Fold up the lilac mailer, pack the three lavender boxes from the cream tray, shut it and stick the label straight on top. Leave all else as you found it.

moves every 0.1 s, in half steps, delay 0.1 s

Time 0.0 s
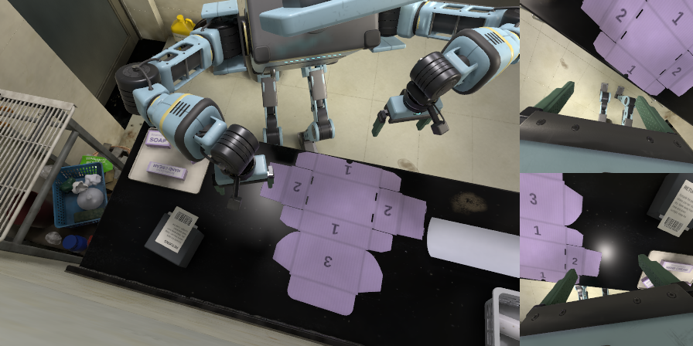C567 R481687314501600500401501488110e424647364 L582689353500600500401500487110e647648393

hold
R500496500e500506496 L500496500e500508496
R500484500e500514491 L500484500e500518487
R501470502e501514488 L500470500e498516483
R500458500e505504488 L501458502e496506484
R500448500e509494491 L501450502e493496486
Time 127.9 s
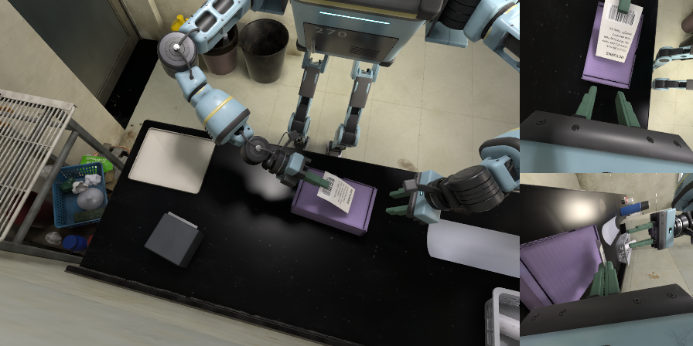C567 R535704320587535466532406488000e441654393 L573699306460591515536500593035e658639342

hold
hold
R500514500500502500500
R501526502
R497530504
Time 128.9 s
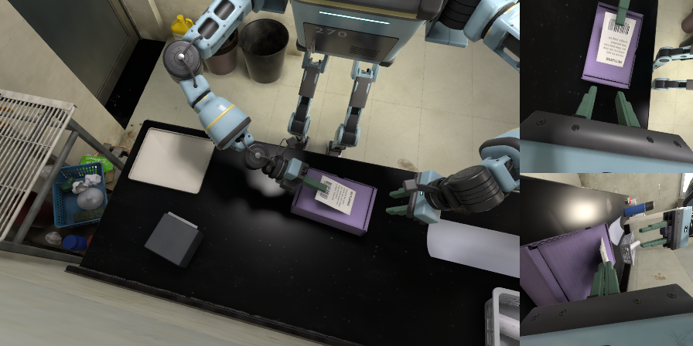C567 R533713321587535466532406488000e442661394 L573699306460591515536500593035e658639342

R494518501
R498504501 L496502502
L480516508502500499500
L461532516
L451540519
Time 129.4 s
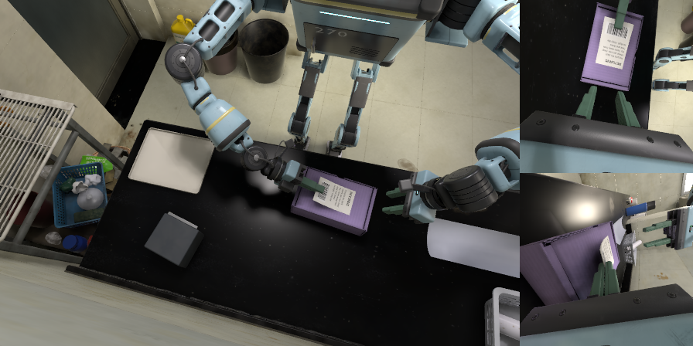C567 R532716321587535466532406488000e442664394 L570701307460591516536500593035e657639342

L449540520
R500500500 L451540519
L455538517e466510486
L461538516
L466538513
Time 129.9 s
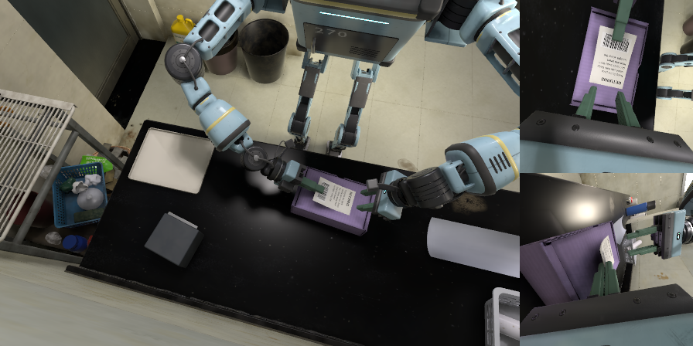C567 R532717321587535466532406488000e442664394 L557712312461591516536499593035e647643337

L475534509
L483530507
L491526505
L495522503
hold
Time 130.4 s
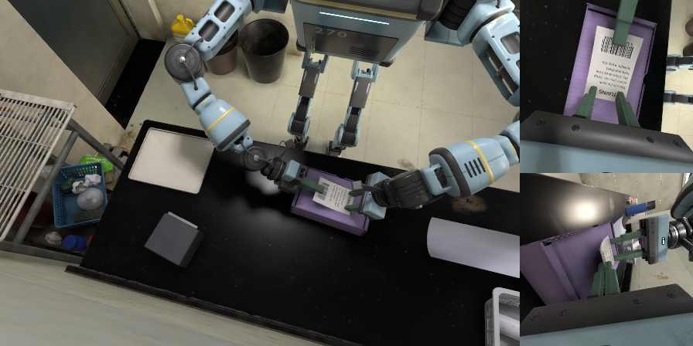C567 R532716321587535466532406488000e442664394 L552720314460590516536500593035e642648336

L498510501
hold
hold
R500498500501500497513
hold
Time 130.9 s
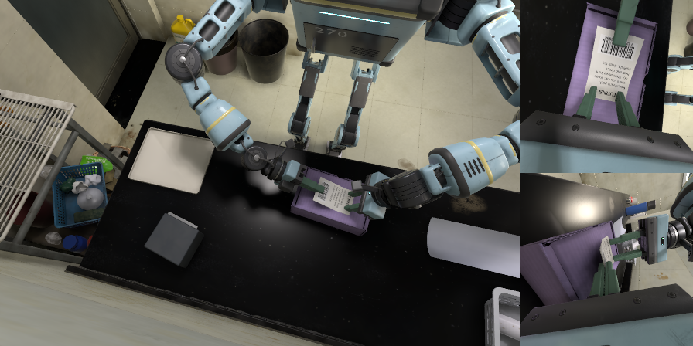C567 R533716321587535466532406488000e442664394 L552720314460590515536500593035e642648336

R498496501500498500500
R495496503500498500500
R480496506
R464496512
R457494513
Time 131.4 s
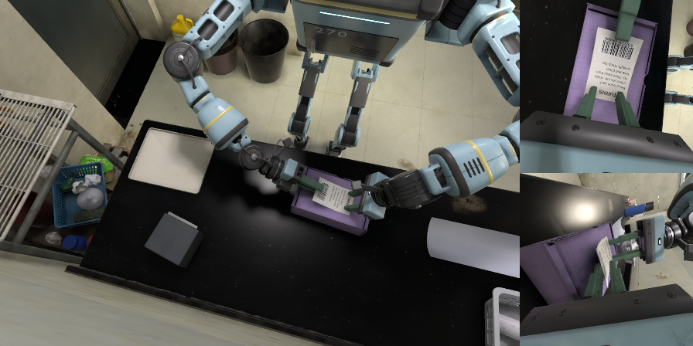C567 R530715322588534466531406488013e441664395 L552720314460590515536500593035e642648336

R456492514 L496508502
R444480518 L485496506
R432468525 L472486512
R422460527 L470498511e477492494
R419458531 L481516508
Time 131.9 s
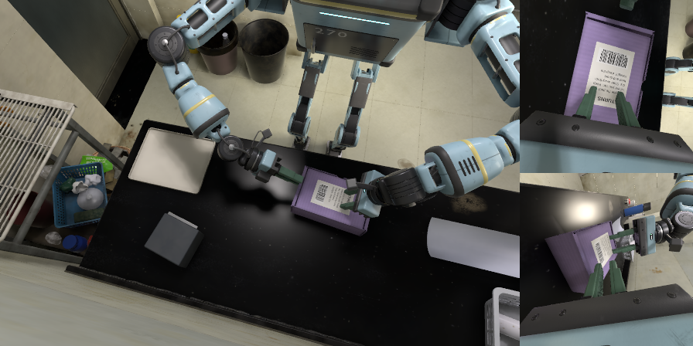C567 R515710328588534466531406487013e432659405 L548718316460591515536500593035e640647335

R419460531 L491518505
R426464527 L497508504
R454476515 L486496507
R484492504 L472486512
L472498510
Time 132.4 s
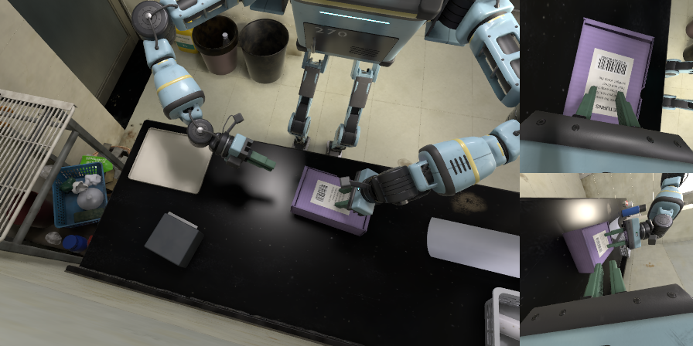C567 R498701335588534466532406488013e423652418 L545719317461591515536500593035e637647334

L481516508
L491518505
R500500500 L495508503
L486496507
L474486511
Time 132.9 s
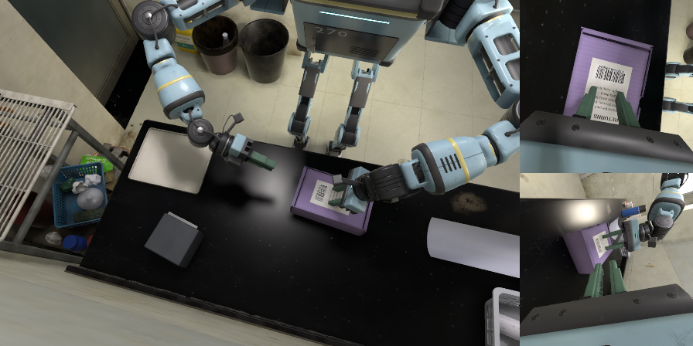C567 R498701335588534466532406488013e423652418 L541720319460591515536500593035e633648334

L473496509
L481518508e478504496
L491520505
L493508504
L483496507
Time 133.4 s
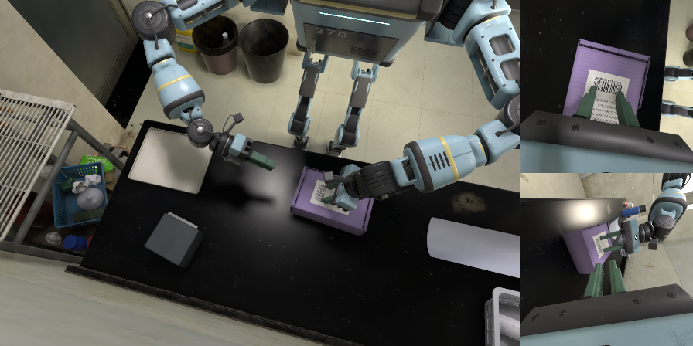C567 R498701335588534466532406488013e423652418 L536720321460591515536500593035e629647333

L472486512
L472496510
L480516508
L491520505
hold
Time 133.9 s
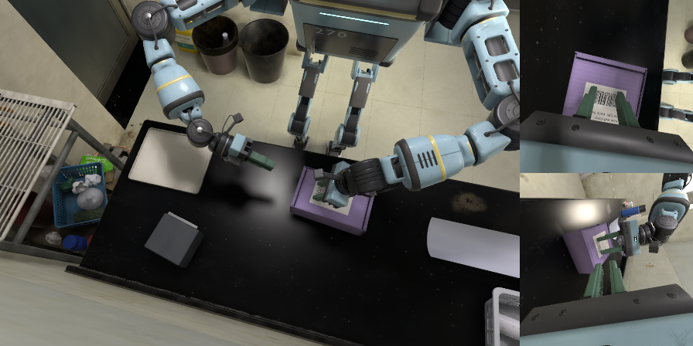C567 R498701335588534466532406488013e423652418 L530720323460591515536500593035e624647332

hold
hold
hold
R499502498
R498502496
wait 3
R492492506500500500540 L504484498
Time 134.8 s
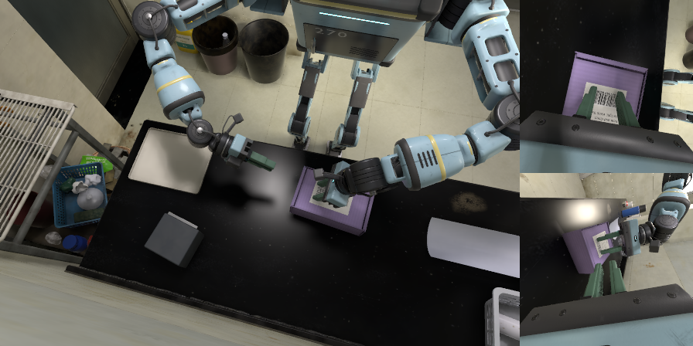C567 R498701334588534466532406488013e423652418 L530720323460591515536500593035e624648332

R485482515500500500540 L513458495502500499525
R481476519500500500540 L537446485e536468504
R483476520 L566454479e558472508
R490486512 L591460471e577478514
L606464465e587488520
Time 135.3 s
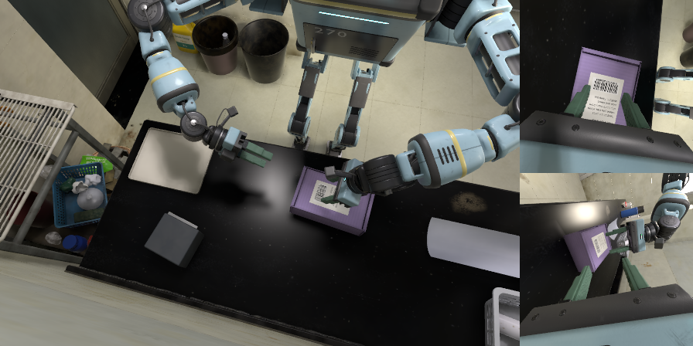C567 R494696338588534466531406488060e421649423 L538710320460591515536500593060e632642333

L610460460e585488525
L610464465e581490530
L609462463e573488532
L609466463e570492535
L609464463e561492534
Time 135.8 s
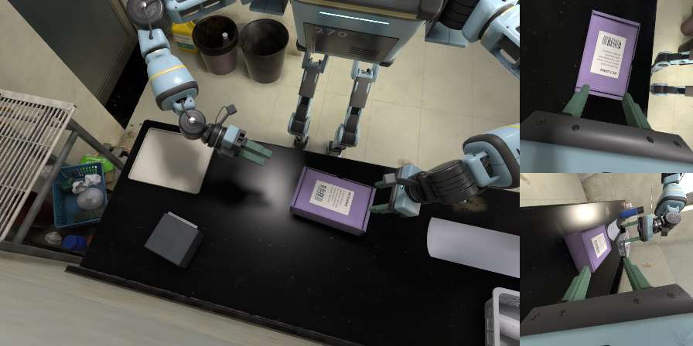C567 R494696338588534466531406488060e421649423 L568700310460591515536500593060e655639341

L602466467
L563478478
L521494493
hold
hold
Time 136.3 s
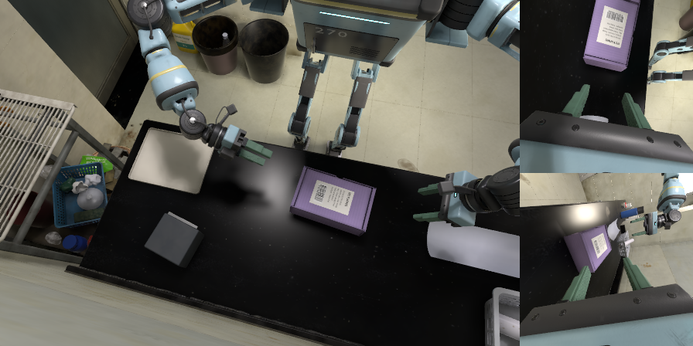C567 R494696338588534466531406488060e421649423 L588694303460590516536500593060e666638347

hold
L500502500
hold
R503498501
hold
R500500500
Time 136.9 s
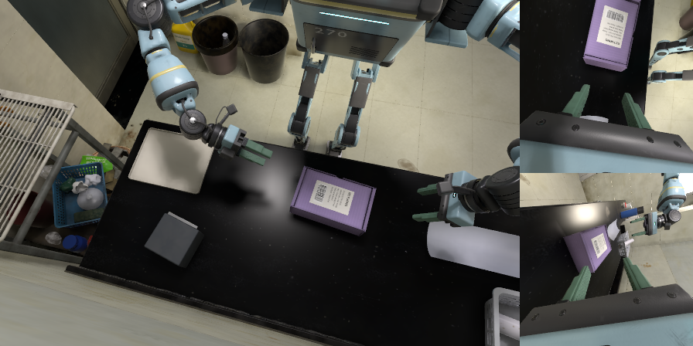C567 R494696339588534466531406488060e420649423 L588694303461591516536499593060e666638347

hold
hold
hold
hold
hold
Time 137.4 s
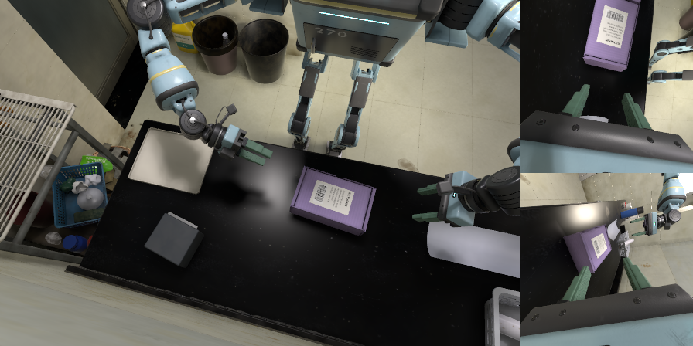C567 R494696338588534466531406488060e420649423 L588694303461591516536499593060e666638347

hold
hold
hold
hold
hold
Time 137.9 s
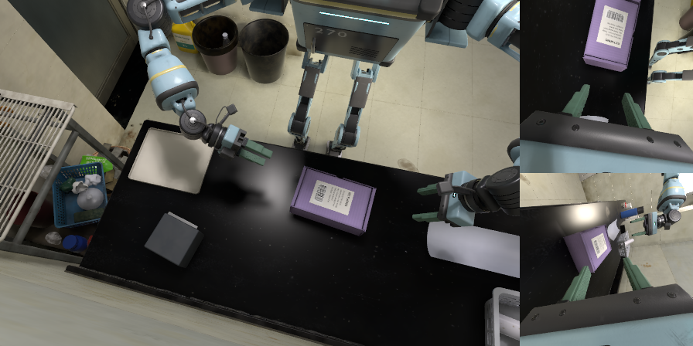C567 R494696338588534466531406488060e420649423 L588694303461591516536499593060e666638347

done
